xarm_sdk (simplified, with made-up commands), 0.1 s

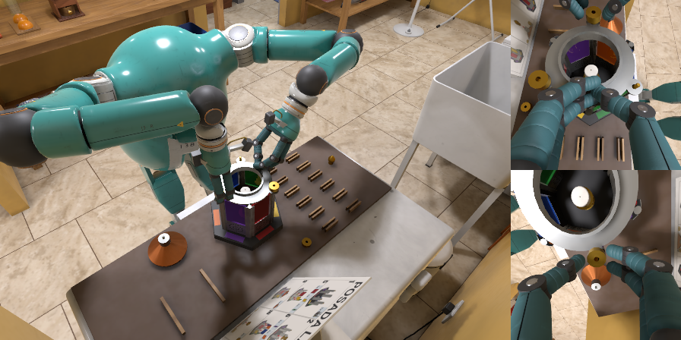R 430 -118 191, 0 0 -100, 96 -27 0, 25, tips 0 -22 145, 12 20 147, -12 21 146. L 424 10 185, 0 -67 -74, -100 1 0, 0, tips 0 3 144, 12 -2 146, -12 -3 145. Base. Camera 847 -362 777, -51 44 -74, 65 76 0
right.set_servo_cartesian([430.1, -118.1, 190.8, 179.9, -0.1, 74.4])
right.set_gripper_position(170)
right.move_thumb(0.0, -21.7, 145.5)
right.move_index(11.5, 20.4, 146.9)
right.move_middle(-11.5, 20.8, 146.5)
left.set_servo_cartesian([423.7, 10.1, 184.5, -179.9, -42.1, -90.6])
left.set_gripper_position(0)
left.move_thumb(0.0, 2.5, 143.9)
left.move_index(11.5, -2.2, 145.7)
left.move_middle(-11.5, -2.8, 144.9)
base.move(0.0, 0.0, 0.0)

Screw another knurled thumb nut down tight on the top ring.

right.set_servo_cartesian([430.5, -118.9, 189.8, 179.9, -0.1, 103.9])
right.move_thumb(0.0, -21.4, 145.5)
right.move_index(11.5, 20.4, 146.8)
right.move_middle(-11.5, 21.0, 146.4)
left.set_servo_cartesian([424.0, 10.7, 179.7, -180.4, -41.7, -90.2])
left.move_thumb(0.0, -7.1, 139.1)
left.move_index(11.5, 5.6, 141.8)
left.move_middle(-11.5, 4.2, 142.0)
base.move(-0.1, 0.0, 0.0)
